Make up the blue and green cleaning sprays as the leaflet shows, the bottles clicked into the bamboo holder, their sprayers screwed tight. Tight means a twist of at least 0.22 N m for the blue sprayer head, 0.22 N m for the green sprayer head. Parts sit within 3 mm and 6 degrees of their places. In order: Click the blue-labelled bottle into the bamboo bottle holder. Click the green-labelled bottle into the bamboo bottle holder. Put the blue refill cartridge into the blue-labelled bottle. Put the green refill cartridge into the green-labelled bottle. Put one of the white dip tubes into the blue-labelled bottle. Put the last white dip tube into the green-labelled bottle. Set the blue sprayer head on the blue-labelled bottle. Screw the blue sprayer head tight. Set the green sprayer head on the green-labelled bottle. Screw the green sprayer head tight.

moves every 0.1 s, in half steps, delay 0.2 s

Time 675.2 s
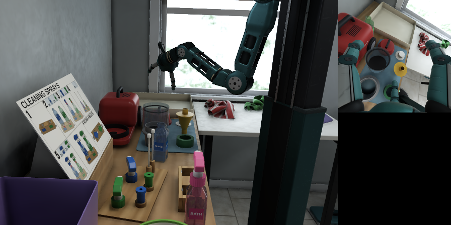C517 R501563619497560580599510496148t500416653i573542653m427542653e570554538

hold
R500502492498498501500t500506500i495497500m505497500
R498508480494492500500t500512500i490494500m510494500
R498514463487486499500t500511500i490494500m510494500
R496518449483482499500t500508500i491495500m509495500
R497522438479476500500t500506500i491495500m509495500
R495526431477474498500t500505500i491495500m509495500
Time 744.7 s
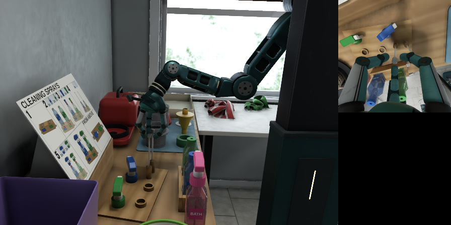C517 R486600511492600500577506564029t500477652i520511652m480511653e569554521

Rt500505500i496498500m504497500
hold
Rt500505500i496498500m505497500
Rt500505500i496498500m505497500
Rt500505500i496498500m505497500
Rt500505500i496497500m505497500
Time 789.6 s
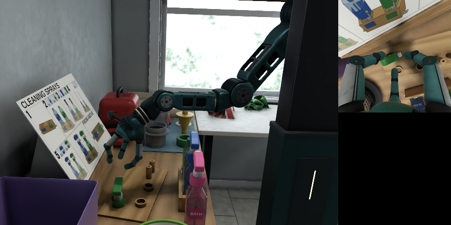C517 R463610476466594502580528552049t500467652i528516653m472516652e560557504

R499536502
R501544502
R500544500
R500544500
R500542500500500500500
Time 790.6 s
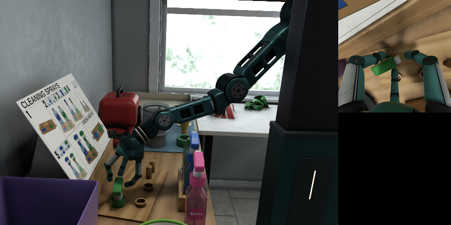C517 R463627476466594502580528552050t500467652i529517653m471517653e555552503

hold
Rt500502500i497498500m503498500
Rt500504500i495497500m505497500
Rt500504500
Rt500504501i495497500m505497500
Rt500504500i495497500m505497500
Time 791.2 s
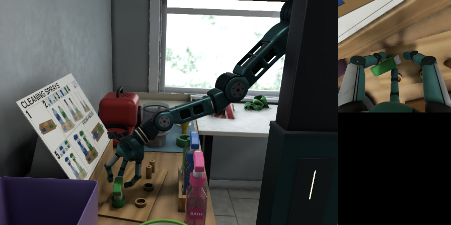C517 R463627476466594502580528552043t500470652i526515653m475515653e555552502

Rt500505500i495497500m505497500
Rt500505500i495497500m505497500
Rt500501500i495497500m501500500
Rt500501499i499499499m502499499
Rt500510496i489493494m513492494
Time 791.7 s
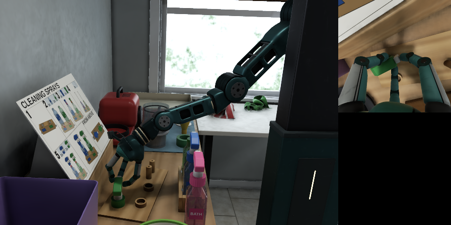C517 R463627476466594502580528552030t500475653i519511653m480512653e555552502

Rt500519492i479488488m523487487
Ri480488488
Ri481489489
hold
hold
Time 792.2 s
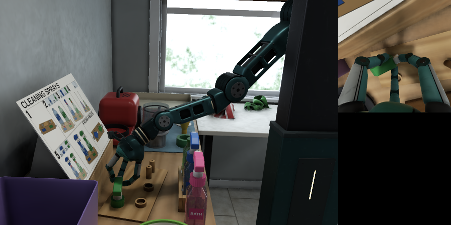C517 R463627476466594502580528552026t500477652i517510652m481511652e555552502

R500478500m521487488
R502452501
R516436514500498500500
R528428527499494498500t500518492i481489489m522487487
R540422539499492498500t500520490i478487486m524485484
R545414543500492500500t500522489i475486484m527484482
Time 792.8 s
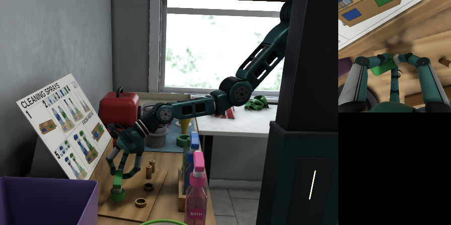C517 R464619477466594501580528553025t500477652i516509652m482510652e560557504

R550412546501490498500t500523488i474485483m528483481
R551412548501490498500m528483481
R550412546499490498500i475485483m528483481
R553412547501490498500
R559416548501488498500
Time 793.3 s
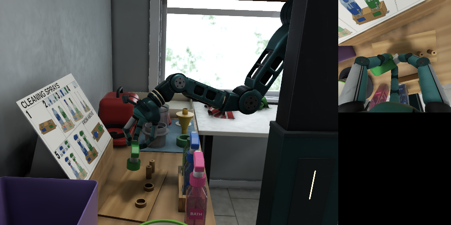C517 R476596489466594499576528559024t500477652i516509651m482510652e571565512

R567424546501488498500m528482481
R578438542501488496500m528482481
R592454539501486496500m528482481
R601472534499484498500m528482481
R608486528499484498500m528482481
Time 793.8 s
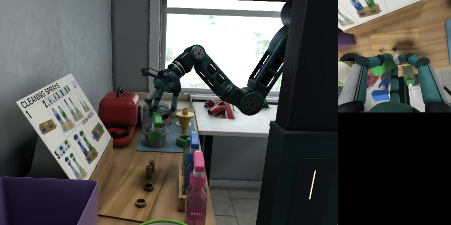C517 R493576500467594496569527567024t500477652i516509651m482510652e576568518

R606496524501484496500m528482481
R602500521501484496500m527482481
R577510516499488498500m527482481
R544526508499492498500m527482481
R518526503m527482481
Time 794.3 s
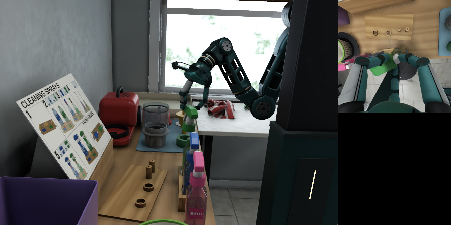C517 R521572508469595492560526576024t500477652i516509651m482510652e590573522

R504514501t500516493i482490490m520486488
R499504498499498498500i483490490m520486488
Rm520486488
Rm520486488
Rm520486488
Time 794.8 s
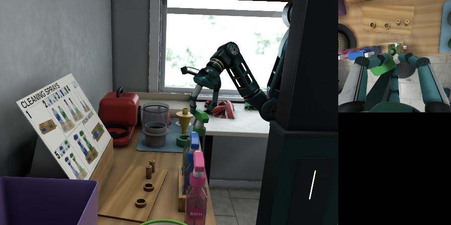C517 R527576509470595490557526578025t500477652i516509651m482510652e598575522

Rm520485488
Rm519485488
Rm519485488
R493502506499500498500m520485488
R485504513496500495500m519485488
R476506517494500493500m519485488
R471506521493498491500m519485488
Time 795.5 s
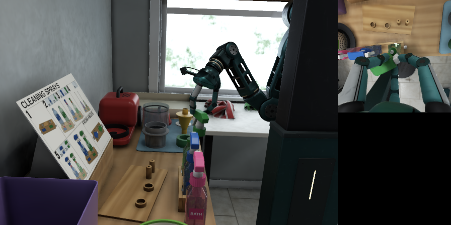C517 R527576509471595490557526578025t500477652i516509651m482510652e597575522

R474508520493498491500m519485488
R483512515494500493500i483490491m519485488
R490514509495500497500m519485488
R495514505498500499500m519484488
R497514503498500499500i483490490m519484487
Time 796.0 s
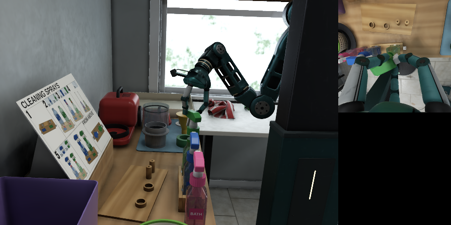C517 R521578514478596484558526577025t500477652i516509651m482510652e590573525

R497516505m519484487
R497514505498500501500m519484488
R499510502m519484488
R499506498m519484488
R503502495m519484488
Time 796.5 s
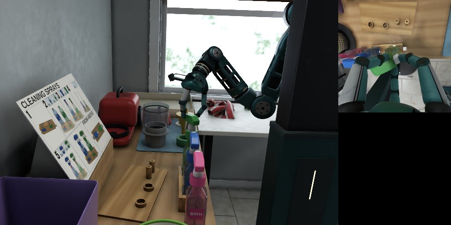C517 R520582515479596482558527577025t500477652i516509652m482510652e592573525

R503502495m519484488
R501502496502500499500m519484488
Rm519484488
R501502502m519484488
R499504504m519484487
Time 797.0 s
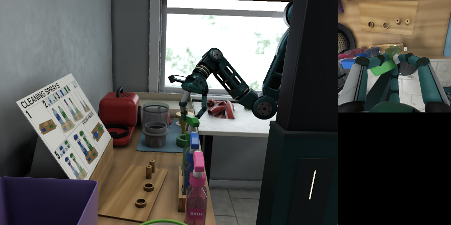C517 R520583514479596482558527577025t500477652i516509652m482510652e593574525

R499506504498500501500m519484487
R499504504t499517493i484490491m519484487
Rt499517493i484490491m519483487
Ri484490491m519483487
Rt499517492i484490491m519483487
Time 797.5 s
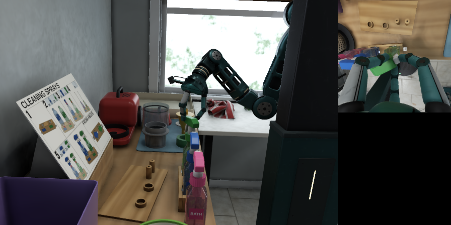C517 R520584515479596482558528577025t500477652i516509652m482510652e593574525

Rt499517492i484490491m519483487
Rt499517492i484490491m519483487
R499502498t499517492i484490491m519483487
R501506498t499517492i484490491m519483487
R503506497t499517492i484490491m519483487
R503502495t499517492i484490491m519483487
R502500493t499517492i484490491m519483487
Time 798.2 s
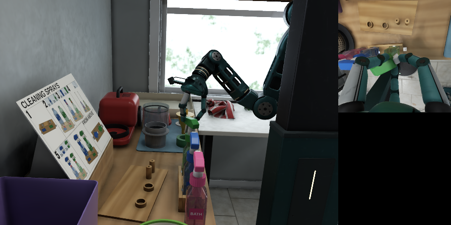C517 R520585515479596482558527577025t500477652i516509652m482510652e593574525

R502500493502500501500t499517492i484490491m519483487
R502498493507500502500t499517492i484490491m519483487
R502498493509500504500t499517492i485490491m519483486
R502498493509500504500t499517492m519483486
R503500495507500504500m519483487
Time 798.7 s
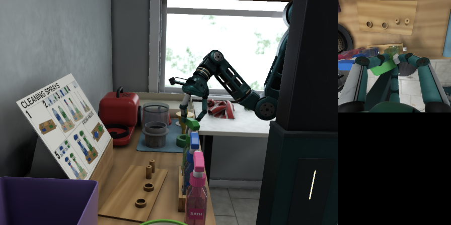C517 R520585513478596485558525577025t500477652i516509652m482510652e595574524

R501502498505500503500t499517492i485490492m519483487
R500504500t499517492i485490492m519483487
R500504500t499517492i485490492m519483487
Rt499517492i485490492m519483487
Rt499517492i485490492m519483487
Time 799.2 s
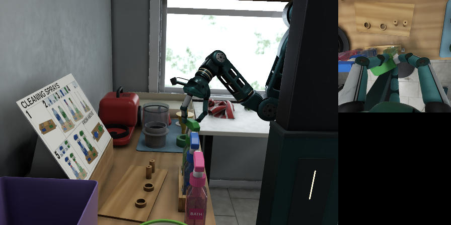C517 R520586513475596490557523579025t500477652i516509652m482510652e596574523

Rt499517492i485490492m519482487
R500500500t499517492i485490492m519482487
Rt499517492i485490492m519482487
Rt499516493i486491492m517486489
Rt500508497i493495497m509491495
Rt500499500i500500501m501500500
Ri501500500m499500500
Rt500499500i501501500m499501500
Rt500499499i502501499m499501499
Rt500497500i503502500m498501500
Rt500490500i510506500m490505500
Rt500486500i514508500m485508500
Rt500483500i517510500m484509500
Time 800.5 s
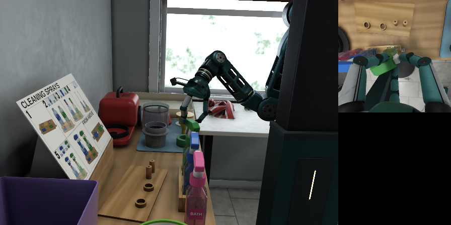C517 R520586513475596490557523579032t500473652i519511652m479512652e596575523

Rt500483500i517510500m485509500
Rt500483500i517510500m485509500
Rt500483500i516509500m485509500
Rt500484500i516509500m484509500
R500486500502500499500t500483500i516509500m484509500
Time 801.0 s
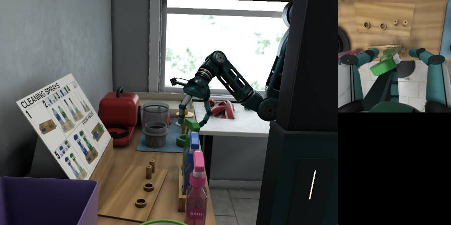C517 R520586513475596490557523579083t500448652i542524652m458524653e596575523

R500464500t500485501i514508500m484509500
R483450492502494501500t500484500i512507500m489507500
R459452478506486507500i511506500m489506500
R433462467511478509500
R413472458513472511500t500499500
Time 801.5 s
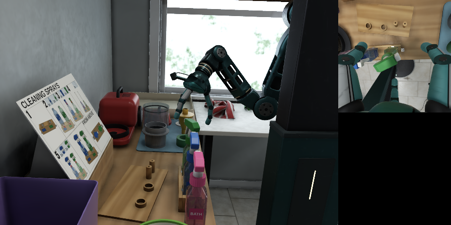C517 R519580512475596491556522580138t500421653i566538653m433538653e591573523

R413480458511470511500
R424488465510474512500
R448506479507482509500
R478528496
R501532510501498502500
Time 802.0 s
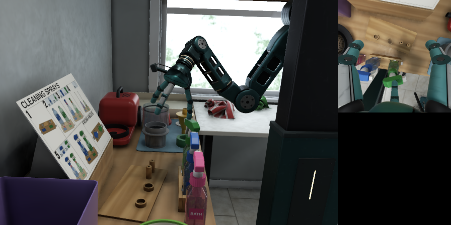C517 R499573503468595494534517592148t500416653i573542653m427542653e572566521

R510522520
R518510526
R525504530
R539502527m499501499
R553502518m499501498
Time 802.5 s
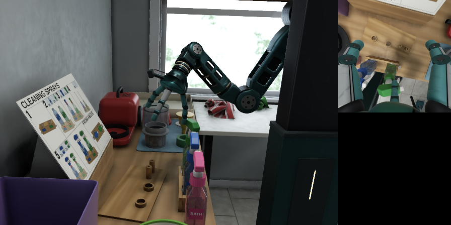C517 R498578505467594494530517594148t500416653i573542653m428542654e574567522

R560500500m498501498
R559500481m497502498
R545500462m496502498
R529502448
R508502442
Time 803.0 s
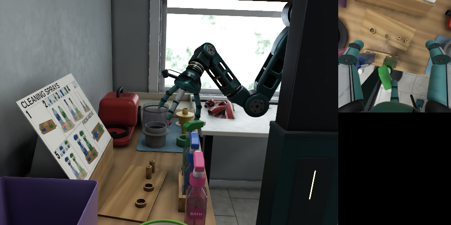C517 R511579507466594494530517594148t500416653i573542653m428541653e584571522

R490502441
R469500450
R454500463
R443500481m502499501
R440500500
